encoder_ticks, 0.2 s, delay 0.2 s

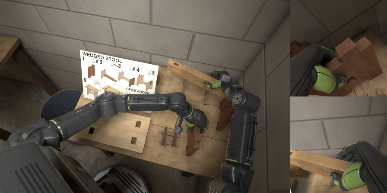R joints 86 23 -71 52 101 -54 24, 687 -53 331, -13 65 -75, 98 20 0, 21, tips 18 35 123, 23 70 125, 4 70 124, -12 82 122, -28 84 109. L joints 64 0 -59 67 58 -68 -3, 542 -130 170, -5 -4 -100, -51 86 0, 18, tips 19 -36 123, 23 -70 125, 4 -69 124, -12 -81 122, -27 -82 109. Torso joints 475. Base. Camera 203 -159 1036, 33 32 -89, 67 -74 -2
3024,2306,1246,2639,3194,1438,2320,21,18,35,123,23,70,125,4,70,124,-12,82,122,-28,84,109,2774,2047,1376,2816,2714,1277,2011,18,19,-36,123,23,-70,125,4,-69,124,-12,-81,122,-27,-82,109,475,0,0,2048

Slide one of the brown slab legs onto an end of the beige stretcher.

2928,2432,1217,2832,3186,1524,2341,6,19,56,114,23,60,122,4,61,120,-12,81,122,-28,84,109,2770,2159,1392,3039,2749,1192,2093,3,21,-63,110,22,-55,121,5,-56,119,-13,-81,122,-27,-82,109,475,0,0,2048
